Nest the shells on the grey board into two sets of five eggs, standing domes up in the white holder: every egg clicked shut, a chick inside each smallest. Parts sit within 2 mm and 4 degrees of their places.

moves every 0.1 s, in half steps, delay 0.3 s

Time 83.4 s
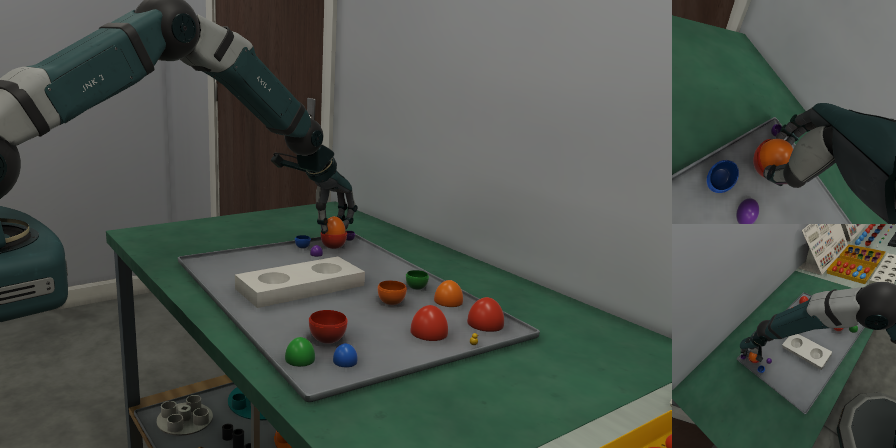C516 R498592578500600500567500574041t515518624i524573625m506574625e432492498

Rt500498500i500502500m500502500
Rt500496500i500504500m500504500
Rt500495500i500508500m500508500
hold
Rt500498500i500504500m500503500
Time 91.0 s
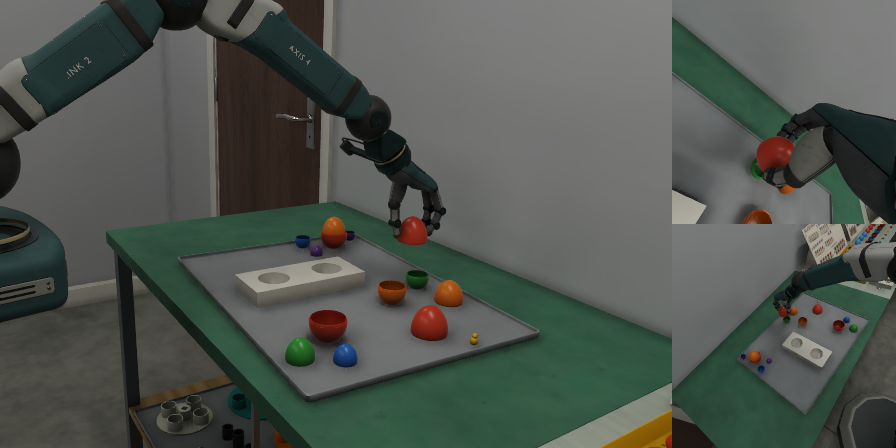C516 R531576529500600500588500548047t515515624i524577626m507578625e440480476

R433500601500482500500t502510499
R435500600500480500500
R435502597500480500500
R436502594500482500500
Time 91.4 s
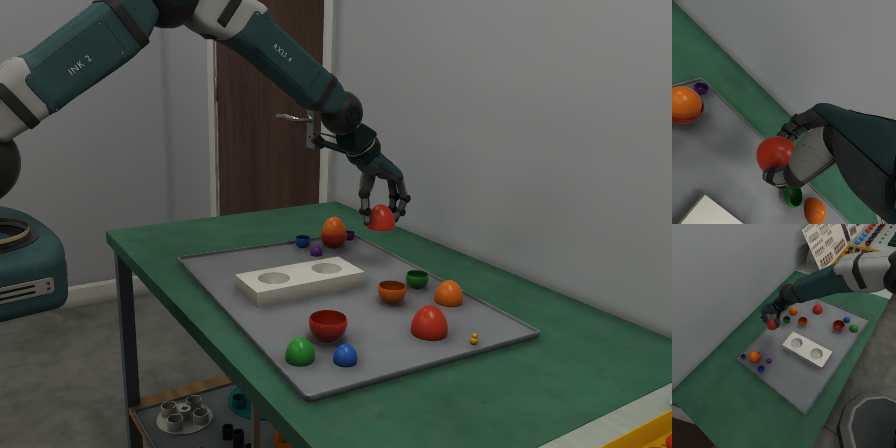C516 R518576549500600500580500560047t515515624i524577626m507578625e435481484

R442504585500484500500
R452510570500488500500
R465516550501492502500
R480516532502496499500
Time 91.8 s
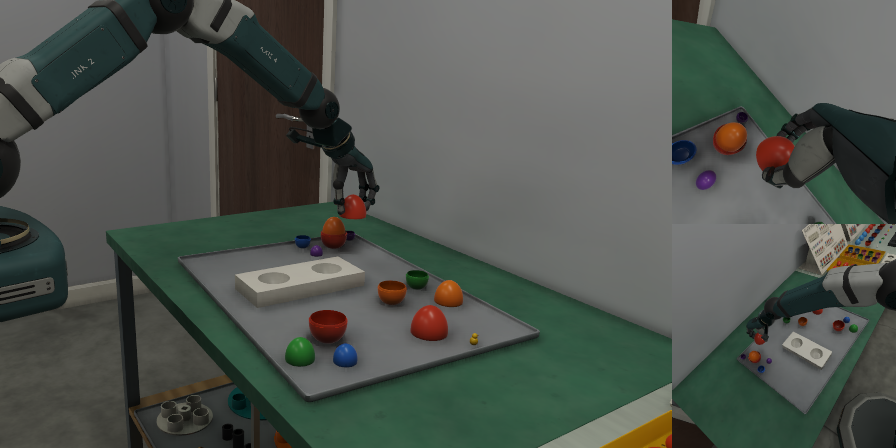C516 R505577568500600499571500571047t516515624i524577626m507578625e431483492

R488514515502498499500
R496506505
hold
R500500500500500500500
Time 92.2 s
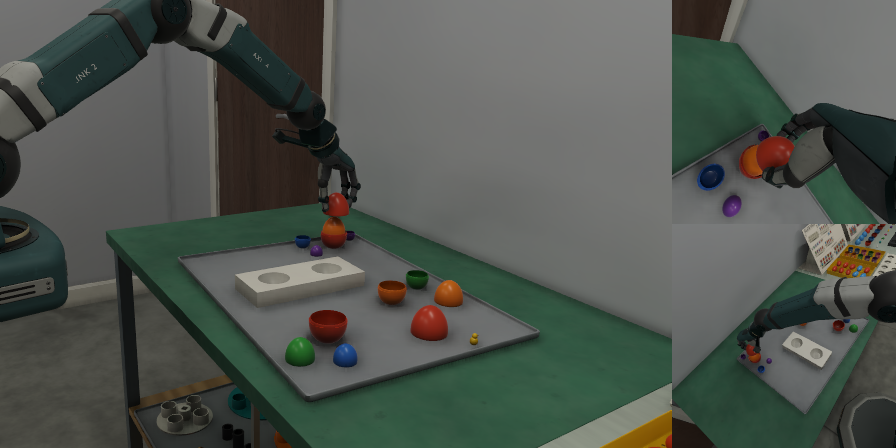C516 R498580577500600500567500574047t516515624i524577626m507578625e429486495

hold
R500504500
R500512500
R501524502
R501534502
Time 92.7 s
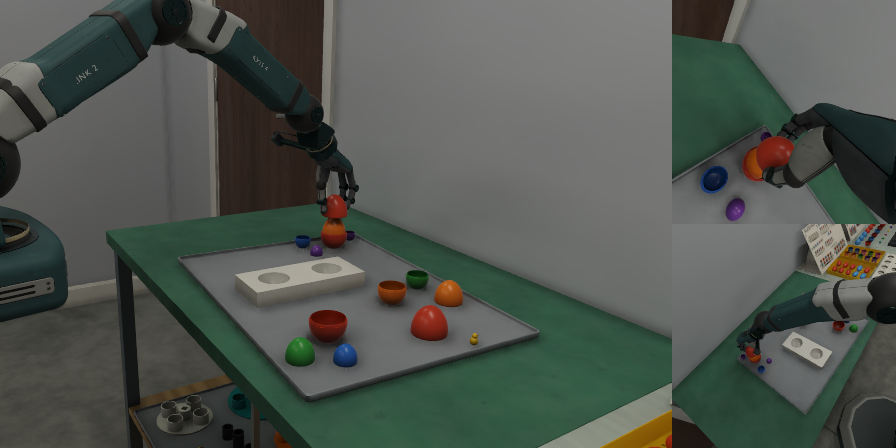C516 R498581578500600500567500574047t516515624i524577626m507578625e430486496

R501538502t500510498
R502534499
R502526499
R500514500
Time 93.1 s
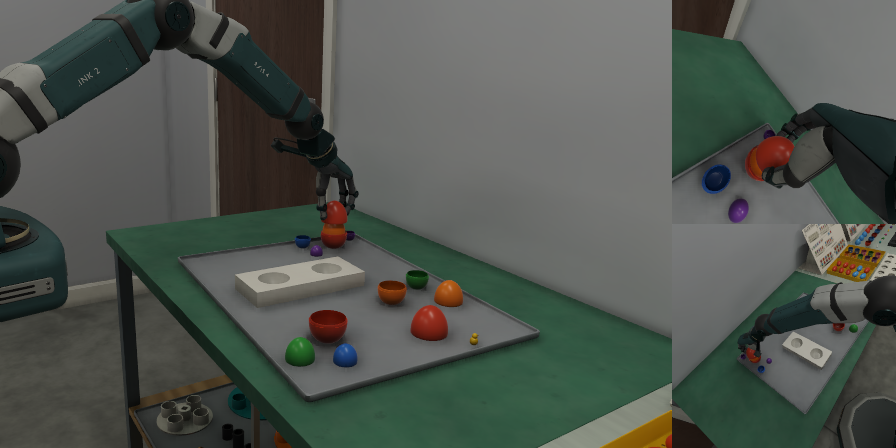C516 R498587578500600500567500574049t516514624i524578626m507578625e431490497

R500506500
hold
hold
R500508500t500515499i499494499m500494499
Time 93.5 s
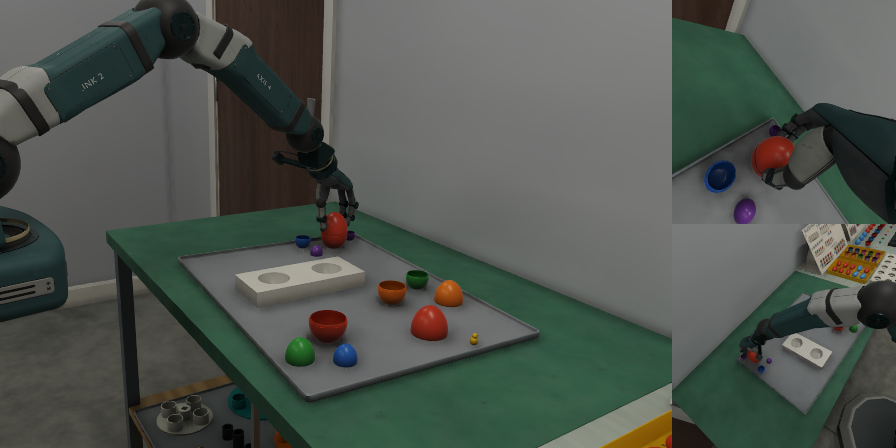C516 R498590578500600500567500574049t516514624i524578626m507578625e432491498

R500514500t501524496i499490498m499490498
R500520500t501528495i499487498m499488497
R500526500t501529494
R500528500t501528494
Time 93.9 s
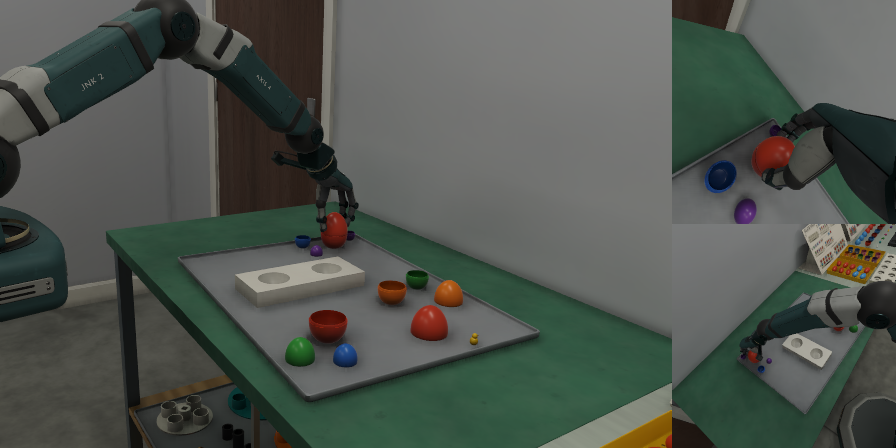C516 R498591578500600500567500574050t515513624i524578625m507578625e432492498

R500532500t502528494m500488497
hold
R499530498
hold
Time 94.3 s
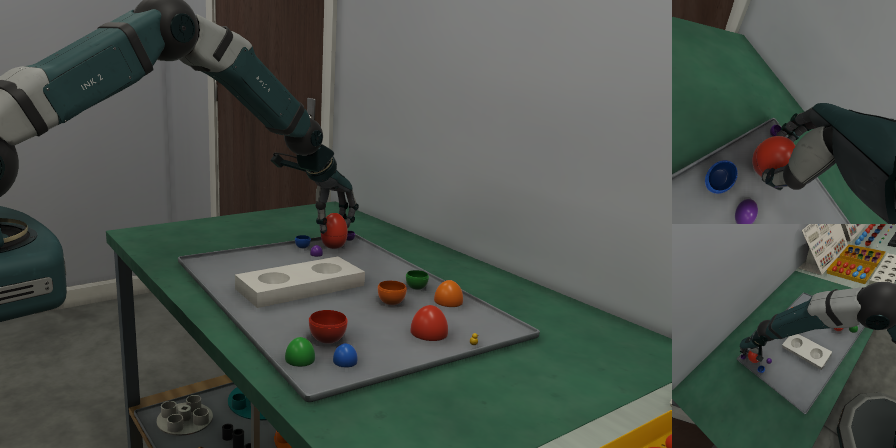C516 R498591578501600501567499574049t515513624i524577625m506577625e432492499

hold
R499512498
R499496498
R499486498
R500474496
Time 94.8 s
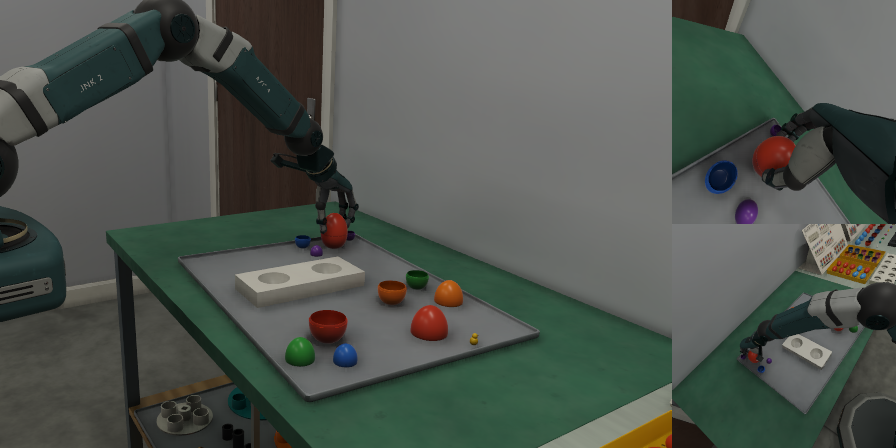C516 R498591578500600500567500574049t515514624i524577625m506578625e432492498

R498458482500502500500
R498454463500504500500
R496458437500508500500
R496468415500510500500
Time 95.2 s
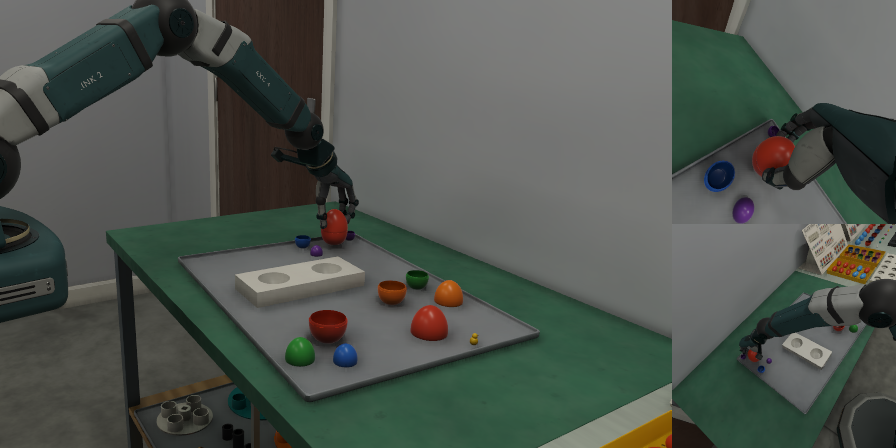C516 R498586577500600500567500574048t515514624i524577626m506578625e431488496

R495480402500512500500
R495490397498512501500
R495496397498512501500
R495498397498514501500
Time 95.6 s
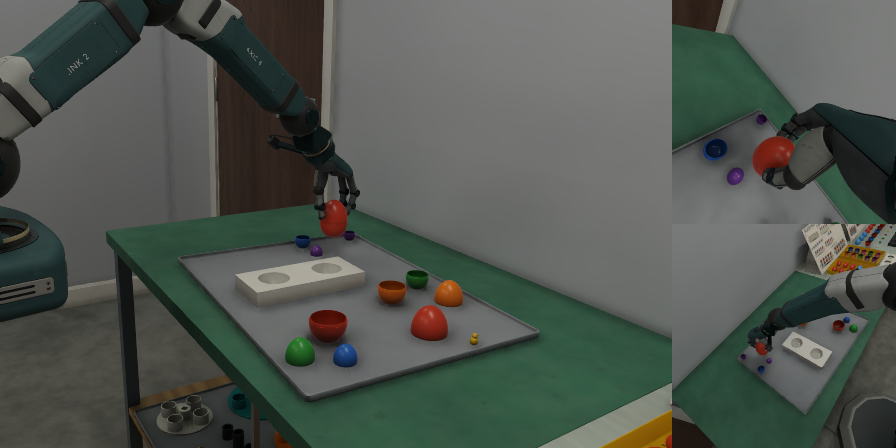C516 R497579561500600501572499569048t515514624i524577626m506578625e427477487

R495502397498514501500
R497504401498514501500
R498506417498512501500
R499508434498510501500
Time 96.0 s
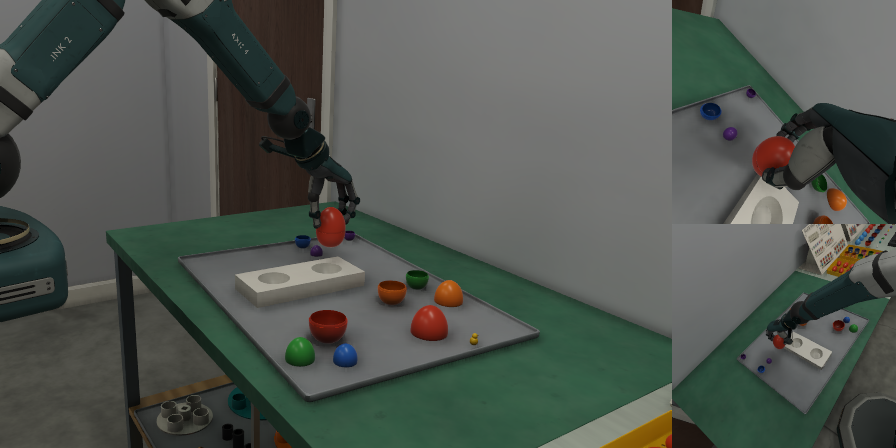C516 R496579540500600501578499562048t515514624i524577626m506578625e424468477

R500510455
R502512473500504500500
hold
hold
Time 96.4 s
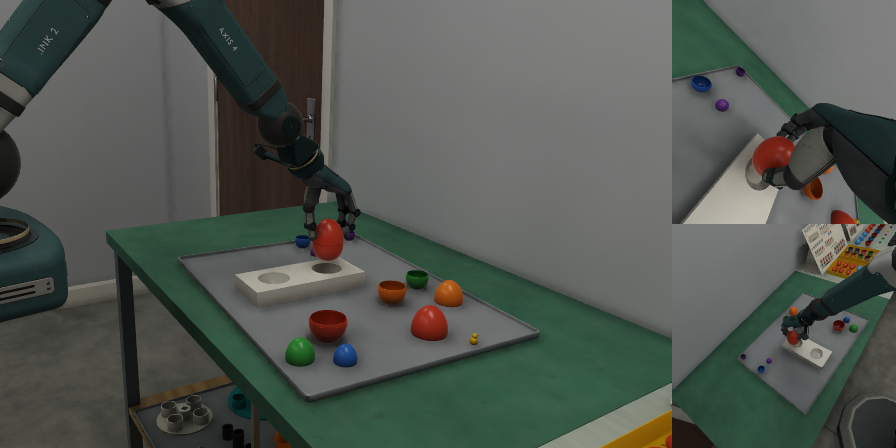C516 R496581525500600500583500556048t515514624i524577626m506578625e423465471

R501500497
hold
hold
R500506500
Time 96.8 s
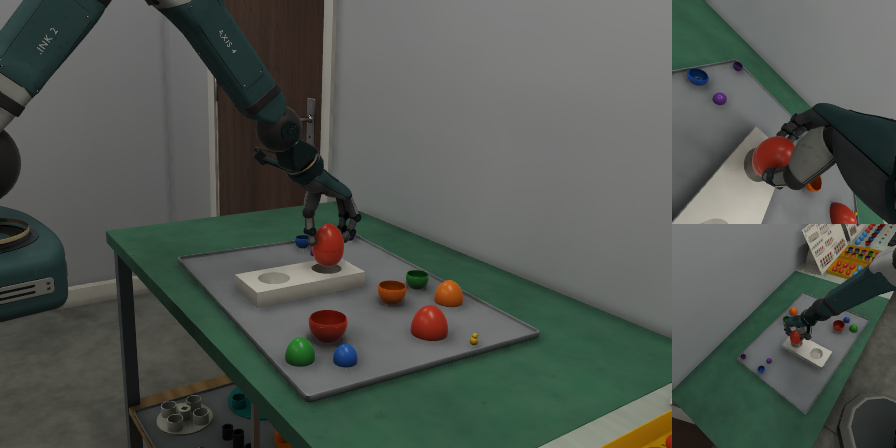C516 R496582525500600500583500556048t515514624i524577626m506578625e423465471

R498514501
R498524501500498500500
R498530501
R498526501
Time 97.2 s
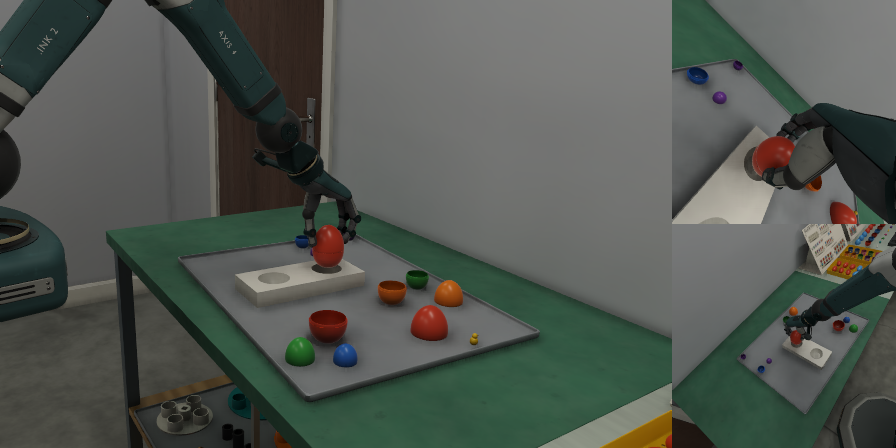C516 R496583525500600500583500556048t515514624i524577626m506578625e424466471

R498516501
hold
R500502500
hold
